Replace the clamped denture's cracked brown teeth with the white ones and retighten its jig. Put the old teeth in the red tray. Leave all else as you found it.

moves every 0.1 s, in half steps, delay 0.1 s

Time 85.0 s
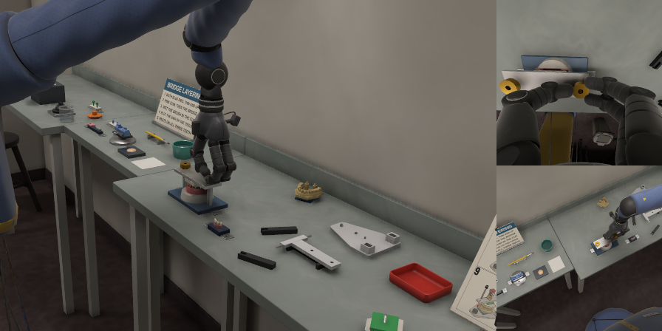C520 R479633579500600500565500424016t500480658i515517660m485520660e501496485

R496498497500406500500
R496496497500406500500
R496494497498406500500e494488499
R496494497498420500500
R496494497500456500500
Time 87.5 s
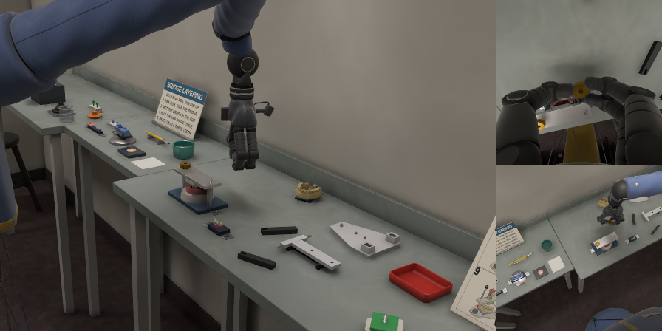C520 R498628590499600500520500402016t500480658i515517660m485520660e502499490

R526532516500596498500e520546514
R516540513500596498500e521552510
R509544508500596498500e521554506
R503546505502596498500e520554503
R500546502502594498500e518554501
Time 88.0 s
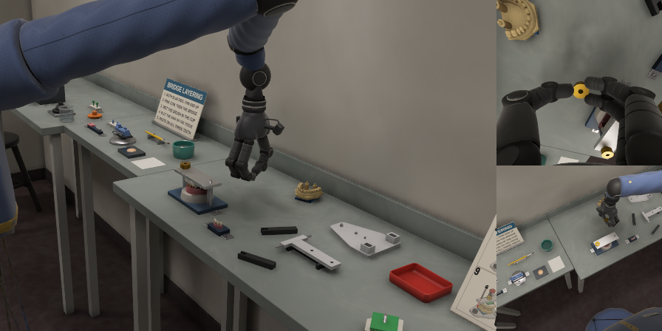C520 R505638594499600500434499425016t500480658i515517660m485520660e507511493

R496544499500578500500e516550503
R496540499500540500500
R498532502500510498500
R498522502t500504498i500497499
R496512499t500503499i500498500m500497499
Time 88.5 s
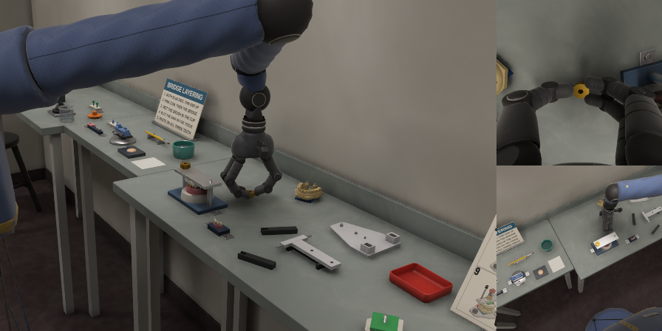C520 R506650594500600500404500470016t500480658i515517660m485520660e510522495

Rt500501500i500499500m500499500
R498498500t500499500i500501500m500501500
Rt500497500i500502500m500503500
Rt500496499i500504499m500504499
Rt500494500i500508500m500506500
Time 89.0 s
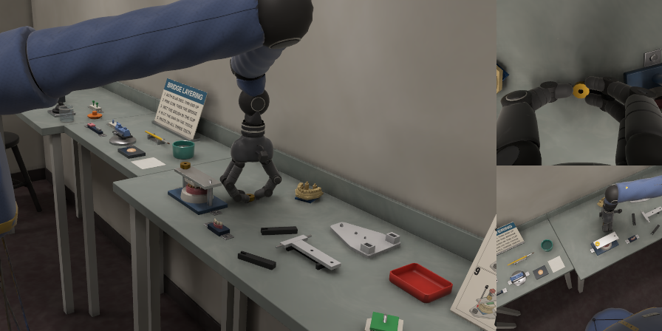C520 R505652594500600500405500470020t500478659i515519660m485521660e511523495

Rt500492500i500510500m500508500
Rt500494500m500505500
hold
hold
hold
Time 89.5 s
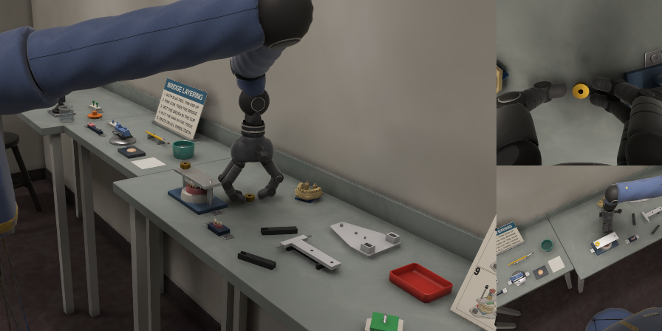C520 R505652594500600500405500470038t500469658i515529660m485529660e511523495

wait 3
R498486502
R498472502500506500500
R496452499500528500500
R496438499500554500500e494478485
R496424501500576500500e494476485
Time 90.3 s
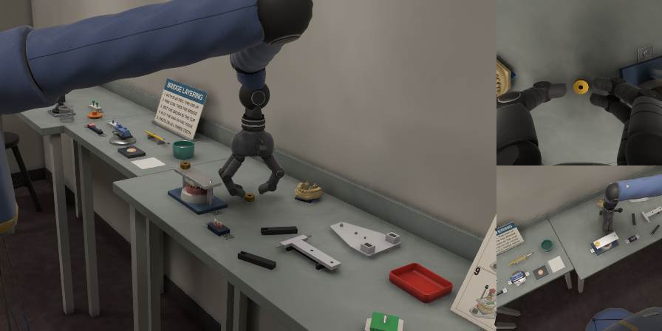C520 R505647594500600500402500479038t500469658i515529660m485529660e510521493

R489420502500586500500e494480487
R471428505500588500500e495484493
R454442507500584500500e496488501
R441462510500580502500e498496510
R433482511500576502500e501506516
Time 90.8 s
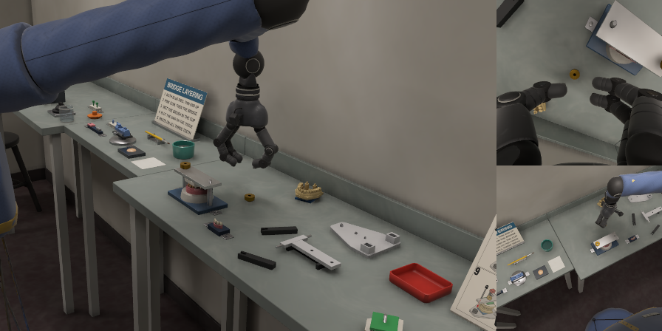C520 R500628595501600501416500554038t500469658i515529660m485529660e508514491

R431492511500576500500e503510521
R431496511500574500500e502510523
R431498511500572502500e492482525
R433498511500572502500e489474527
R431496511500574500500e495492528
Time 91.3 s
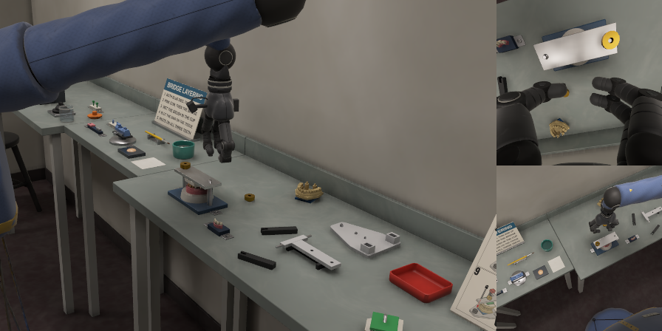C520 R482626598500600500472500596038t500469658i515529660m485529660e507513497

R431500511502574500500e502512527
R434508509502574502500e504520527
R436514509500572502500e503518531
R452524506500556502500e497506528
R473528506500536500500t500506500i500496500m500496500e495492519
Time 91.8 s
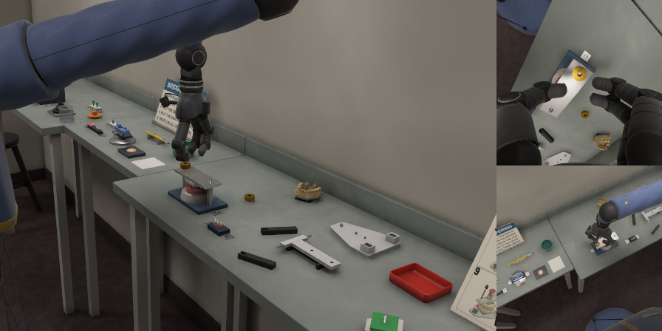C520 R464627601500600500541500591038t500469658i515529660m485529660e506513506

R488524502500518500500t500513500i500488500m500488500e499496508
R496518499t500506500i500495500m500495500e504510499
R498510500t500502500i500495500m500495500e505510497
R498502500502500500500t500499500i500495500m500499500
Rt500501500m500499500
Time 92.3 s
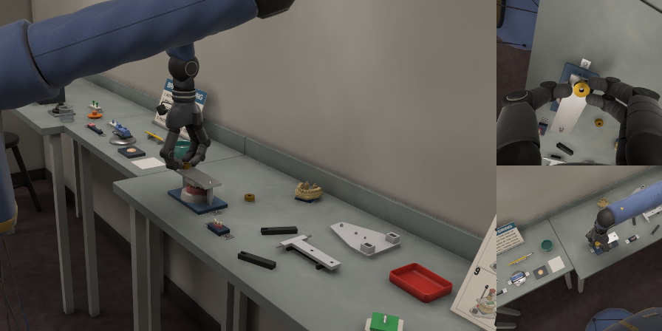C520 R461634601500600499556500583022t500477658i515522660m485522660e506513510

Rt500503500i500500499m500501500
Rt500504500
Rt500504500i500501499
Rt500499500i500499500m500499500
Rt500501498i500496498m500496498
Rt500505496i500493497m500493497
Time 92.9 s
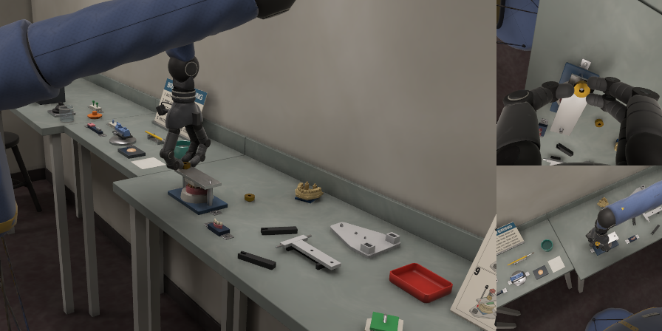C520 R461634601500600500557500582019t500480659i515521660m485522660e506513510

Rt500508495i500491496m500492496
Rt500507497i500492497m500493497
Rt500507497m500493497
hold
Rm500492497
R496496499498494500500
R498496500498460500500
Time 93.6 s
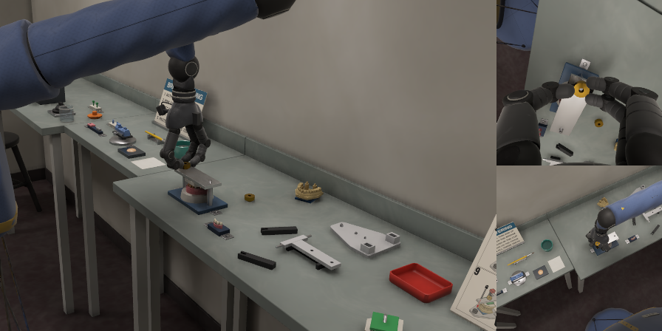C520 R461634601500600500557500582017t500481657i515520660m485521660e506513510

R498498500500426500500e496492497
R498498500500410500500
R498498500500406500500
R498498500500408500500e494486499
R498498500498408500500
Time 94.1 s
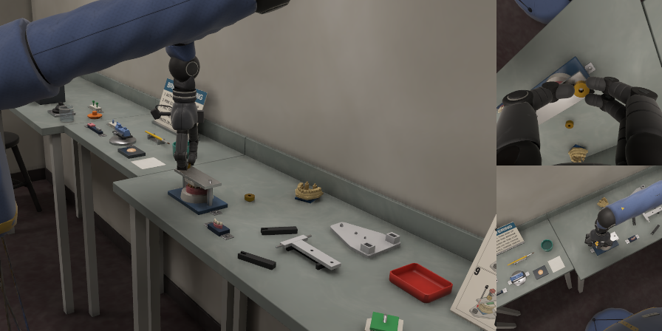C520 R461634601500600500495500600017t500481658i515520660m485521660e505510509

R498498502498406498500
R498498502500408500500e496490499
R498498502500406500500
R498498502498408500500e493486503
R498498502498408500500
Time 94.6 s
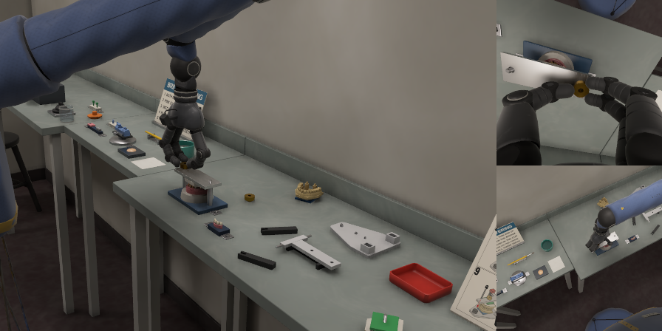C520 R462634601500600500414500552017t500481658i515519660m485520660e502504511

R496498501500408500500e493486503
R496498501500408500500
R496498501500406498500e491484505
R496498501500408498500
R496498501498408500500
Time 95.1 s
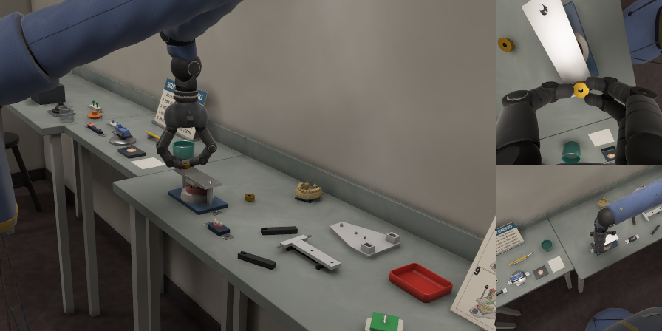C520 R462634602500600500406500466017t500480658i515519660m485520660e500500512

R496498501498406500500e491484507
R496498501500404500500
R494498501500404500500e491484505
R494498501500402500500
R494498501500402500500e489482506
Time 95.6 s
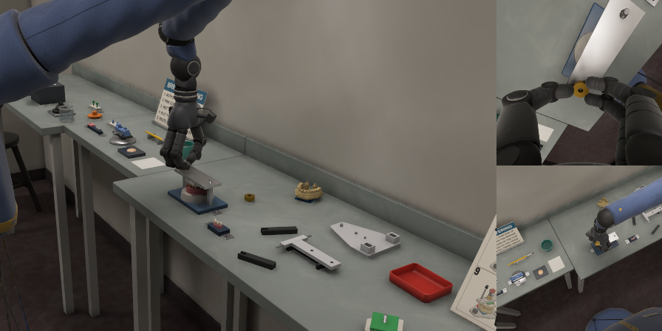C520 R462634602500600500460500408017t500480658i515519660m485520660e497495513

R494496501500404500500
R494496499500404498500
R494498499500402498500e489484506
R494498499498402500500
R494496499498404500500e487482506
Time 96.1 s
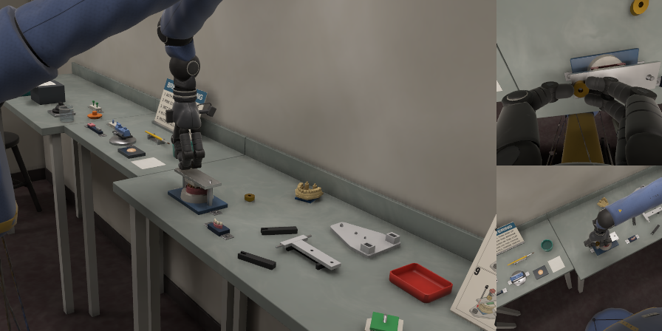C520 R461633603500600500558500419017t500480658i515519660m485520660e493489516

R494496497500404500500
R494496497500404500500e487484504
R494496497500404500500t500507497m500494496
R494496497500404500500t500503499i500497499m500497499e487482506
R496496497500402500500t500499500i500501500m500501500
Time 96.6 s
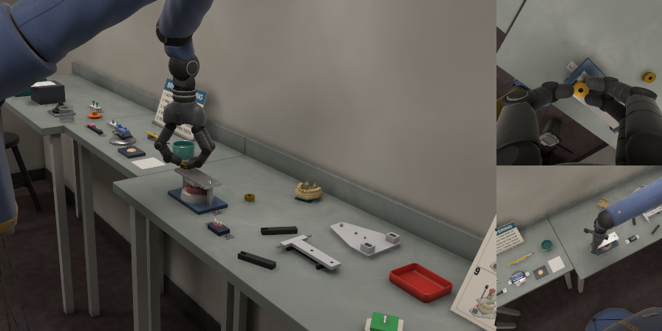C520 R461633602500600500599500488017t500480658i515519660m485520660e490484517

R496498497500426498500t500498500i500501500m500501500
R498498500500466498500t500496500i500503500m500503500
R498498500498492500500t500495500i500504500m500504500
Rt500495500i500505499m500505499
R498498502i500503500m500502500
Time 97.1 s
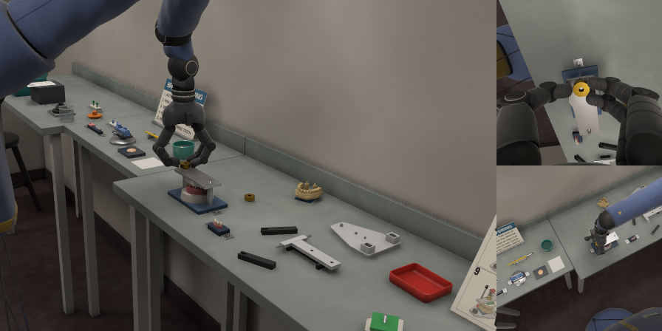C520 R461633601500600500592500540024t500477658i515522661m485523660e487481518

Rt500498501i500501500m500501500
R498498502502510500500
R498498502502524500500
R498498502500546500500e506510499
R497498504500574500500
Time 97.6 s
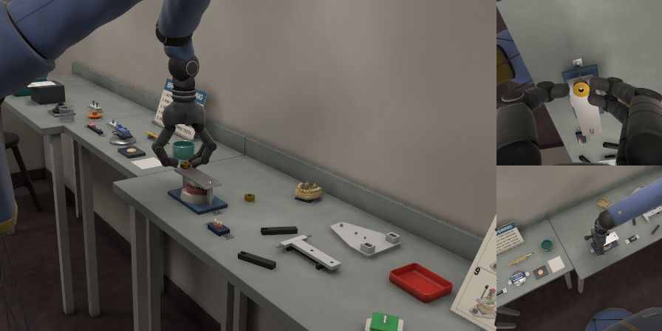C520 R461633602500600500595500532030t500473659i515525660m485526660e488482517

R497496504500592500500
R500498502500596500500e517522495
R500498502500596500500
R498498502500594500500
R498498502500596500500e515524494
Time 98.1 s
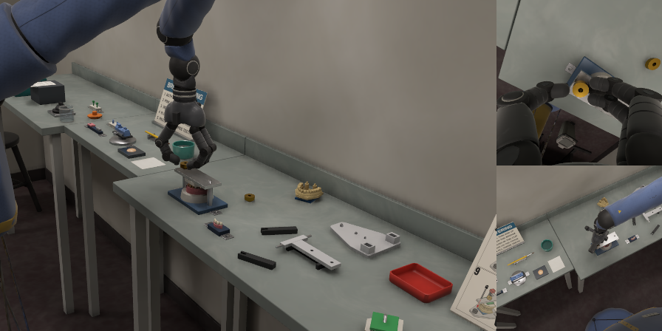C520 R461633602500600500588500452030t500473659i515525660m485526660e492487516

R500498502500596498500
R498498502500596498500
R498498500500596500500e513522492
R500498500500596500500
R500498500500596500500
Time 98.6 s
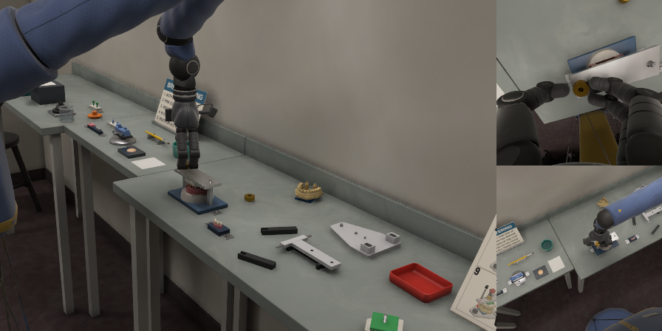C520 R461633603500600500515500401030t500473659i515525660m485526660e495492515

R500498500500594500500e513522492
R500498500500594500500
R498498500500596498500e513520492
R498498500500598498500
R498498498500596500500e512520492
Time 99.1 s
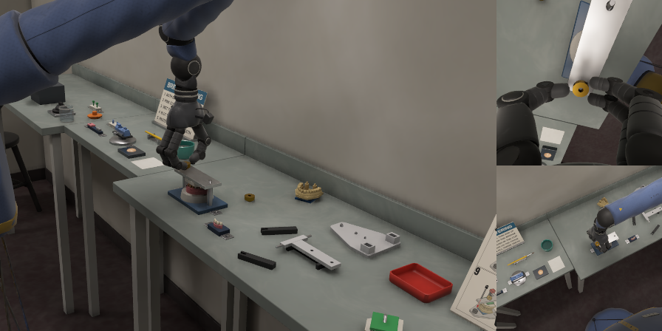C520 R462633602500600500430500428030t500473659i515525660m485526660e499498513

R496498497502596500500
R496498497500594500500e511520494
R496498497500596500500
R496498501500596500500e511522496
R496500499500592500500
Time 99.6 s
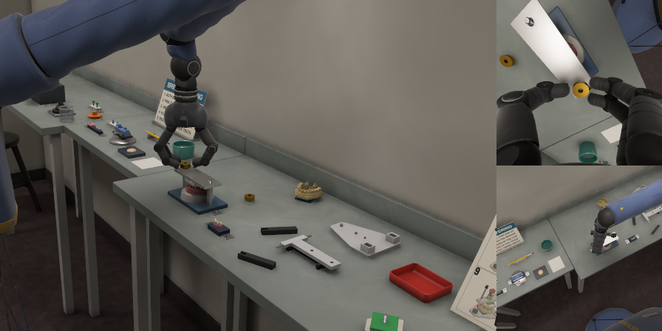C520 R462633602500600500401500513030t500473659i515525660m485526660e501503511

R496500497500592500500e509520493
R496498499500592500500
R496498499500590500500t500506500i500495500m500495500e509518495
R496498499500592500500
R494498501500590500500i500494500m500495500
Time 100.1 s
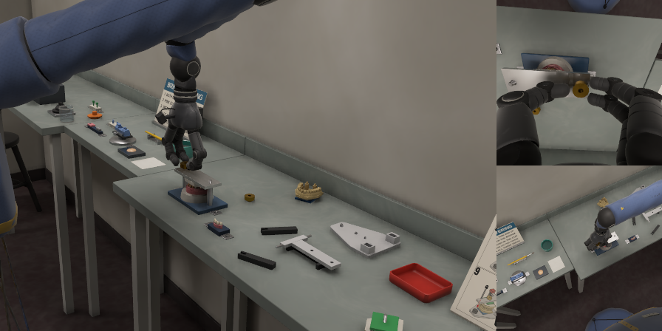C520 R462634601500600500447500585028t500474659i515524660m485525660e504507510

R496498501500558500500t500503500i500494500m500495500e504512499
R498498502500522498500t500498500i500494500m500499500
Rt500499499i500499499m500499499
Rt500502498i500498498m500498498
R498498498500496500500t500504498
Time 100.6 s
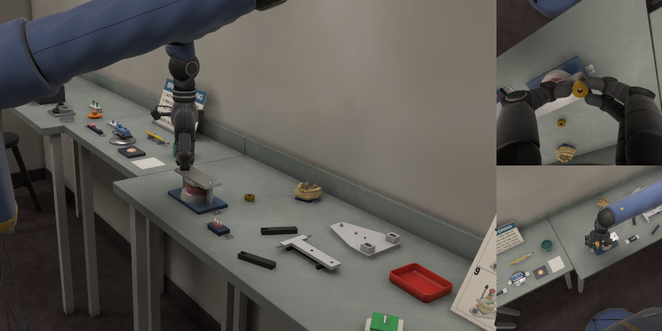C520 R461634602500600500489500599020t500477659i515518661m485520660e504509510

R498498498500466500500m500497499
R498496500500430500500t500504498i500495498m500496499
R500496500500410500500t500504498m500495498e494486499
R500498500498406500500t500505498i500494497
R500498502498406500500m500495498
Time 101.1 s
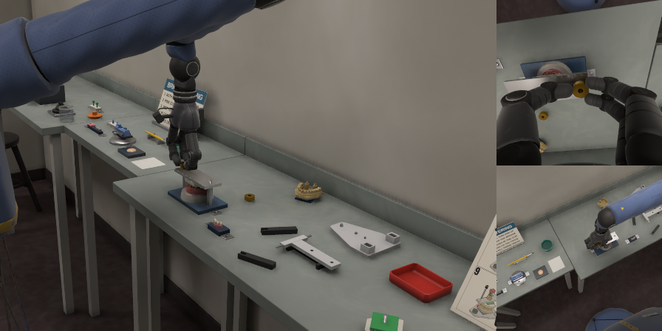C520 R462634601500600500447500585018t500479658i515519660m485520660e504507510

R500496502500404500500e494486499
R500496502500406500500
R500498502500406498500e491484503
R498498502500406500500
R497498504500406500500e491486503
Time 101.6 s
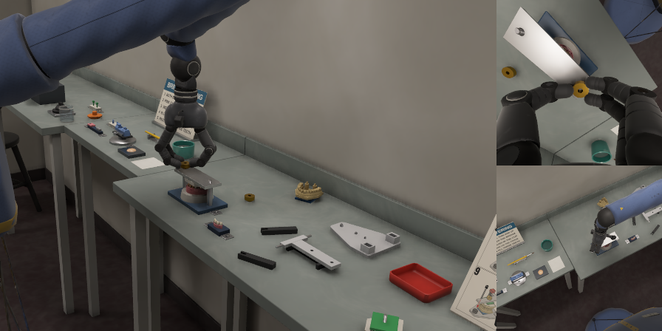C520 R462634602500600500401500510017t500479658i515519660m485520660e501503511

R497496504500404500500
R497496504500404498500
R497498504498406498500e490482509
R495498503498406500500
R495496503500406500500e491482505
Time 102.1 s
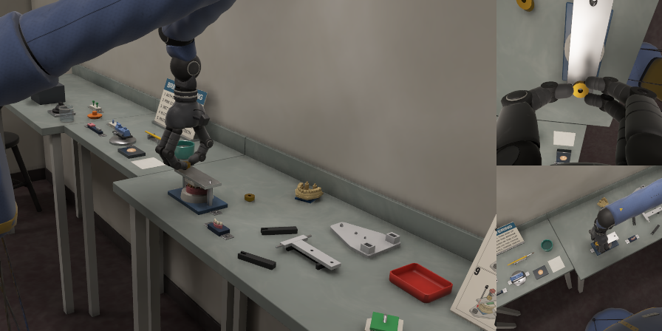C520 R462634602500600500437500422017t500479658i515519660m485520660e498497513

R495496503500406500500
R496498501500404500500
R496498501500404500500e489484504
R494496501500406500500
R494496501500406500500
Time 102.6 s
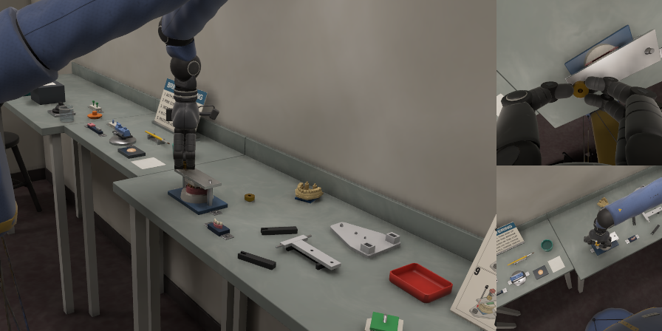C520 R462634602500600500514500401017t500479658i515519660m485520660e496492515

R494498501500406500500e487482504
R494496499500406498500
R494496499500406500500
R494496499498406500500e489482504
R496496499500406500500t500503499i500493497m500494497
